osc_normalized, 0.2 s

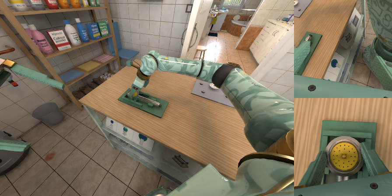R 614 -147 60, 29 41 -86, 80 -60 -1, 60. L 386 99 280, -30 -75 -60, -70 59 -40, 110. Base. Camera 194 -36 432, 63 -31 -71, -44 -90 0

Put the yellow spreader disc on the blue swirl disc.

[0.001, 0.002, -0.003, 0.000, 0.000, 0.000, -0.18, 0.000, 0.000, 0.000, 0.000, 0.000, 0.000, -1.00, 0.000, 0.000, 0.000]
